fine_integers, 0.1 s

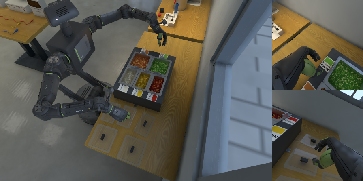R 542 -318 115, 7 28 -96, 99 -11 4, 31, tips 15 24 124, 24 69 125, 6 70 125, -10 40 66, -22 39 60. L 616 309 211, 22 -47 -85, -47 -81 33, 30, tips 15 -24 125, 23 -69 126, 6 -69 125, -10 -40 66, -21 -39 60. Base. Camera 762 -688 1065, -19 51 -84, 94 34 -1
54173,-31757,11511,-21990,-19779,-3612,3083,1537,2384,12422,2409,6935,12526,602,6999,12532,-976,4050,6596,-2152,3934,5958,61615,30888,21144,26015,-5967,4562,2999,1526,-2422,12465,2337,-6897,12568,598,-6945,12496,-979,-3994,6620,-2135,-3918,5963,0,0,0

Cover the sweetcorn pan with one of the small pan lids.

53653,-29552,7556,-20689,-20058,-3610,3071,1534,2395,12422,2412,6939,12524,599,6952,12530,-977,4053,6604,-2136,3934,5965,60706,32767,22025,26569,-7961,4531,2963,1566,-2406,12410,2337,-6890,12570,595,-6952,12492,-985,-3993,6624,-2114,-3920,5973,18,18,0
